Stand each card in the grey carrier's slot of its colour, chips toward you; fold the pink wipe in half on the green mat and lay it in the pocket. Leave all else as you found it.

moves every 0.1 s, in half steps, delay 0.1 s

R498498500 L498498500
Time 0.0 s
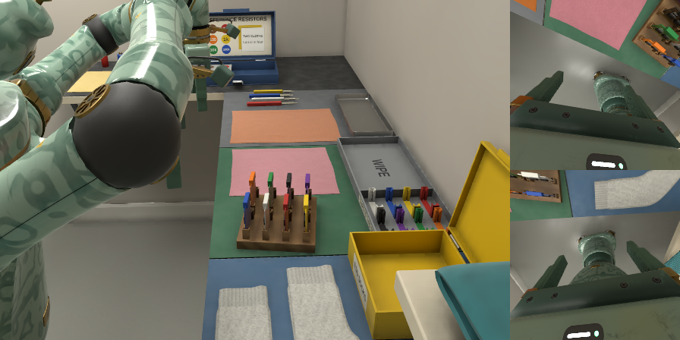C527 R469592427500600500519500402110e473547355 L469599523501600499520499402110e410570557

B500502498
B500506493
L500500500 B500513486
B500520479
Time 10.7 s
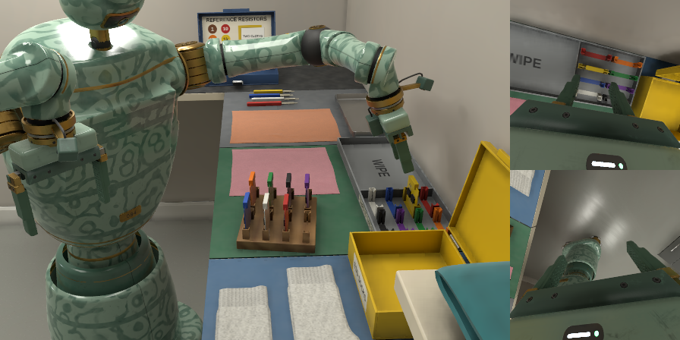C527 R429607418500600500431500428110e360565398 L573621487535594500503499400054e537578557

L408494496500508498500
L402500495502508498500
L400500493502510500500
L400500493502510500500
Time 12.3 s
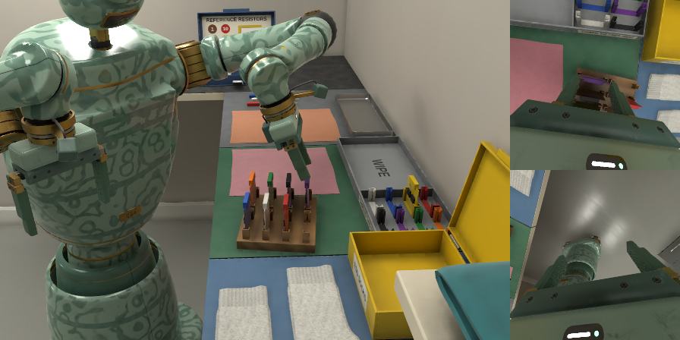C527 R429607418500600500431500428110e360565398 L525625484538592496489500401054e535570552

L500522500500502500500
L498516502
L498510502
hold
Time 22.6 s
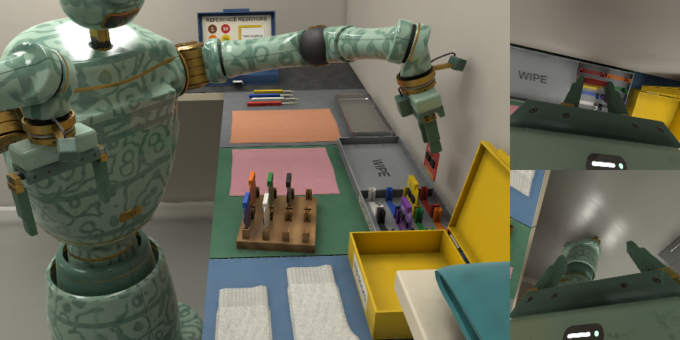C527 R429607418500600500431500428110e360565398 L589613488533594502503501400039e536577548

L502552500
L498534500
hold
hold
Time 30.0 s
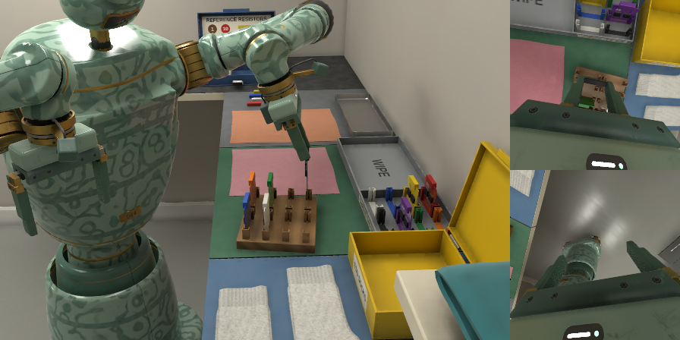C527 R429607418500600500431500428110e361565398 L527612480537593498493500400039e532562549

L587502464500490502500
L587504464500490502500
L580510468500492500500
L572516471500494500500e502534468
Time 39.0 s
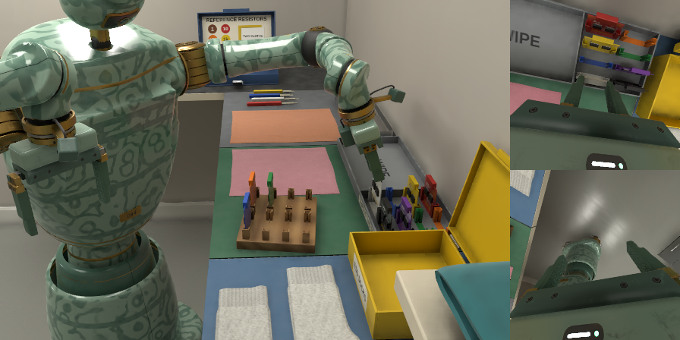C527 R429607418500600500431500428110e360565398 L562629488534594501503500400039e537581559

L498518502
L498512502
L498506500
L498502500500500502515
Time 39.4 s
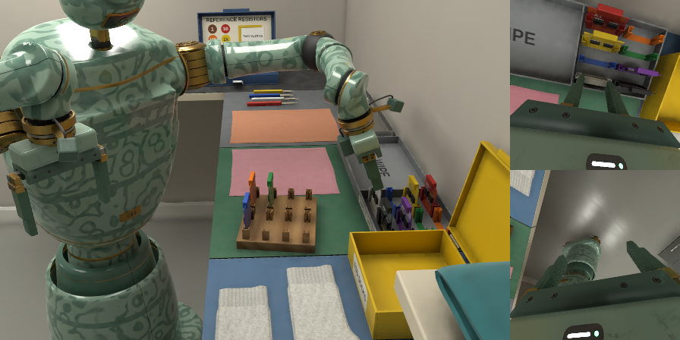C527 R429607418500600500431500428110e360565398 L562632488534594501503500400039e538582560

hold
hold
hold
L500496502
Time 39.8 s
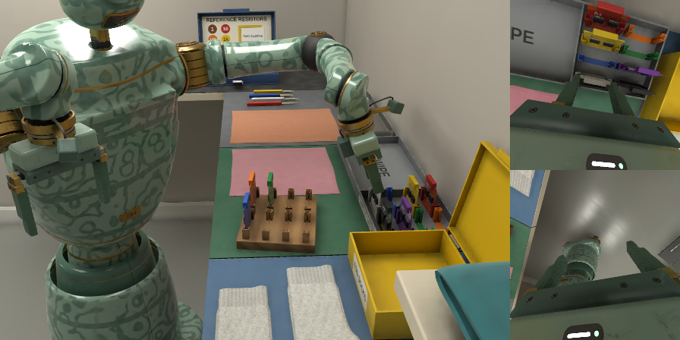C527 R429607418500600500431500428110e360565398 L562633487533594501503500400054e538583559

L498484502
L494468500
L486452499
L476444500
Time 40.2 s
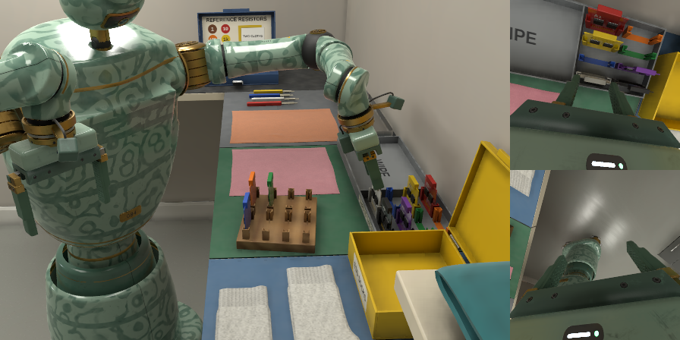C527 R429607418500600500431500428110e360565398 L561630487533594500503499400054e537581559

L460450499500502498500
L442464500500504498500
L422482499500506498500
L408494500500508498500
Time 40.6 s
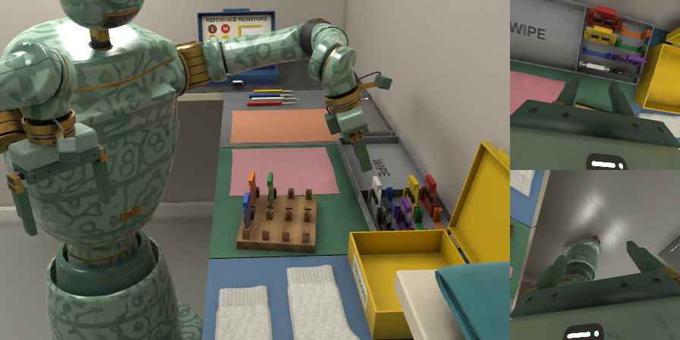C527 R429607418500600500431500428110e360565398 L553619487534594499501499400054e536574560

L402498499502510498500
L402500499502508498500
L402500499500508498500
L402500499500508498500
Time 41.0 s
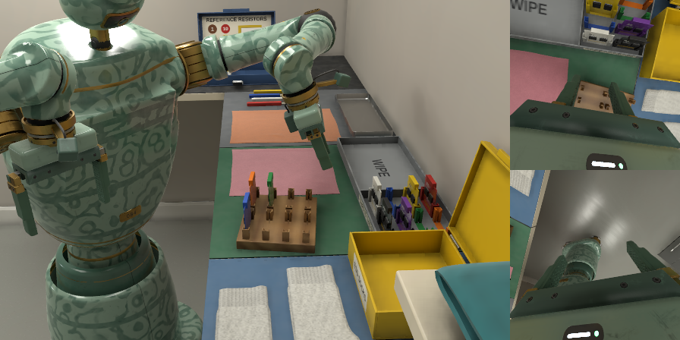C527 R429607418500600500431500428110e361565398 L533619487537593498495500400054e535568557

L410504498502506500500
L420508498502506500500
L432514499
L446514500
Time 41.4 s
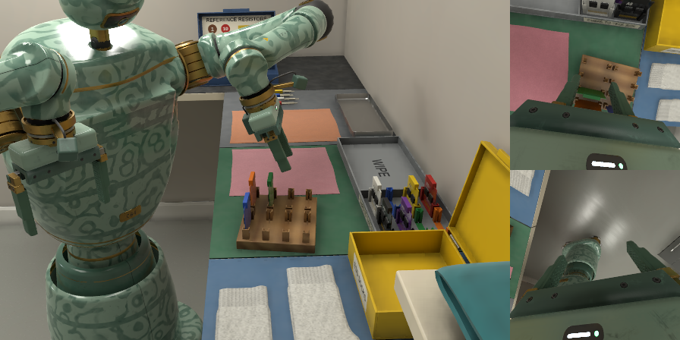C527 R429607418500600500431500428110e361565398 L514620486538592496489500401054e532562549

L470510502
L490504501
hold
hold
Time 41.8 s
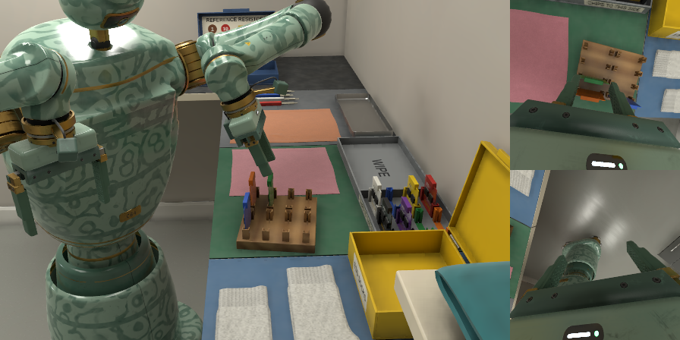C527 R429607418500600500431500428110e361565398 L507622486538592496489500401054e530560544

L498512500498500498500e496494496
L498526500e493492489
L498528500498502498500
L498522500
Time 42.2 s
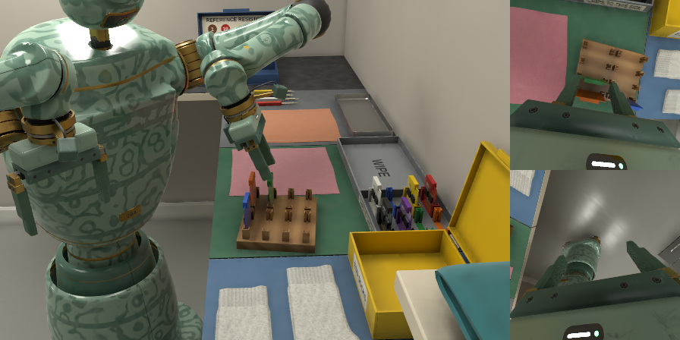C527 R429607418500600500431500428110e360565398 L506625486539592496489500401054e530559543

L500516502
L500510502
hold
hold
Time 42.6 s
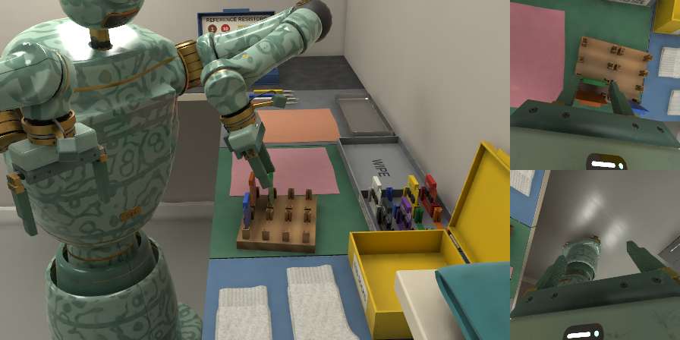C527 R429607418500600500431500428110e360565398 L506629486539592495488499401054e531561542

L498500500500500500477
hold
hold
hold
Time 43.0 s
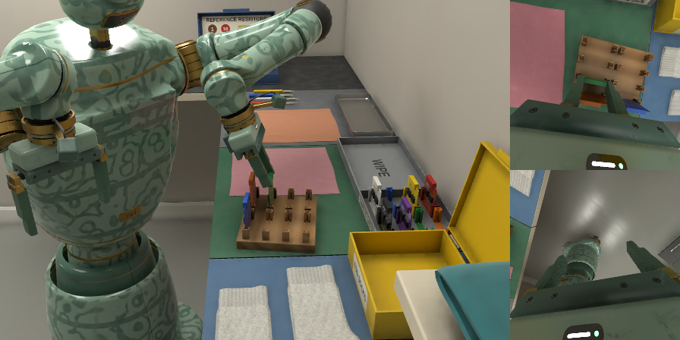C527 R429607418500600500431500428110e360565398 L506629486539592495488500401039e531561542

L500496500
L500482500
L498462500
L496446502
L498434502
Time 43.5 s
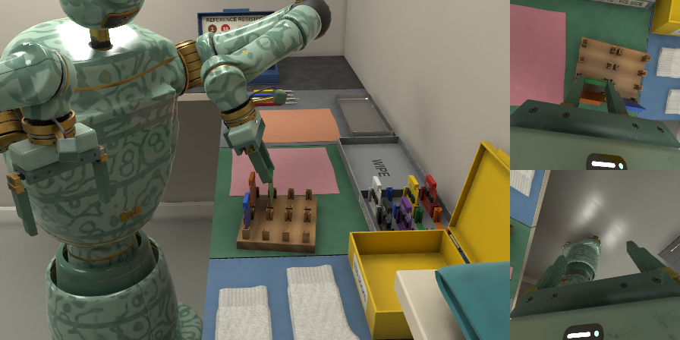C527 R429607418500600500431500428110e360565398 L506625486539592495488500401039e530558543

L506434498e475448520
L518442495502498500500
L547462487502496500500
L578482479500494502500
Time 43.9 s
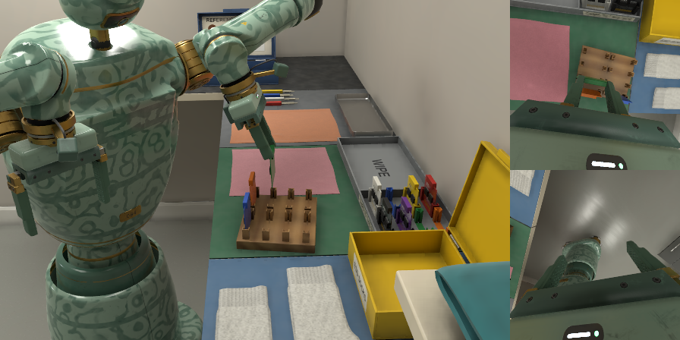C527 R429607418500600500431500428110e360565398 L508612486539592495489500401039e526549548

L596496475500494502500
L602498473500494500500
L600500475500494500500
L602500473498492502500e519542493
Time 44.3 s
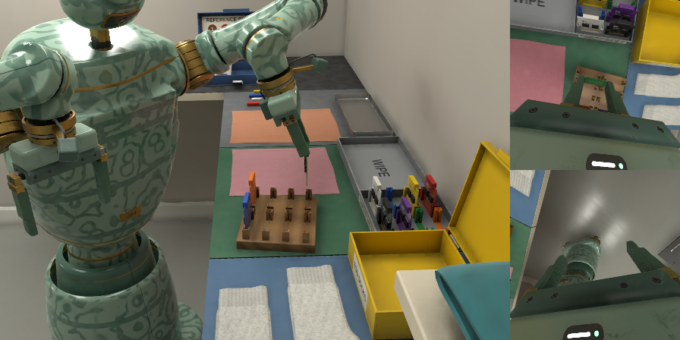C527 R429607418500600500431500428110e360565398 L526609481537593498493500400039e529554550

L604500473498492502500e517544483
L604500473500494500500e514540477
L602498473500494498500
L602500471500494500500
